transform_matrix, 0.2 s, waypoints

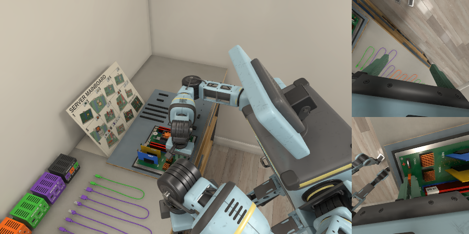R 445 -174 52, 0 0 -100, 87 -49 0, 6. L 526 199 300, 0 0 -100, 0 100 0, 110. Base. Camera 585 462 947, -14 -71 -69, -98 18 0
right matrix: 0.491 0.871 0.000 0.445 0.871 -0.491 -0.001 -0.174 -0.001 0.001 -1.000 0.052; gripper: 0.006
left matrix: -1.000 0.000 0.000 0.526 0.000 1.000 0.000 0.199 0.000 0.000 -1.000 0.300; gripper: 0.110
base: 0.000 0.000 0.000

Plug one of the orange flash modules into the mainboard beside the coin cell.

right matrix: 0.491 0.871 0.000 0.445 0.871 -0.491 -0.002 -0.174 -0.001 0.001 -1.000 0.052; gripper: 0.021
left matrix: -1.000 0.000 -0.001 0.526 0.000 1.000 0.000 0.199 0.001 0.000 -1.000 0.300
